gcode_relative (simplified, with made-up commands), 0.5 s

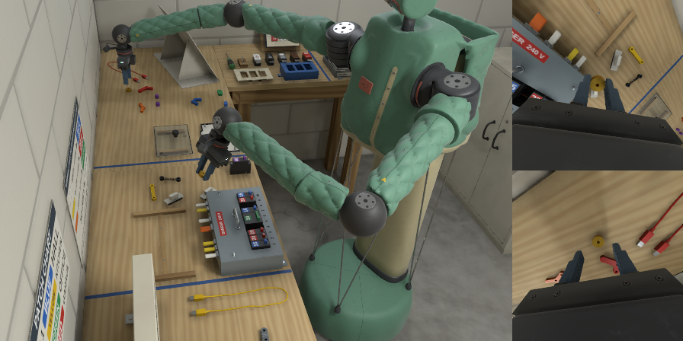R 623 -1030 67, 0 0 -100, -57 -82 0, 53. L 745 -147 149, 31 -18 -93, 13 -97 23, 26. Base. Camera 1388 973 1137, -49 -63 -60, -82 58 5

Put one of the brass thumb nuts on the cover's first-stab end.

T2 G91 G1 X27.5 Y107.7 Z-0.6 A-6.0 B6.0 C30.9 S15.7
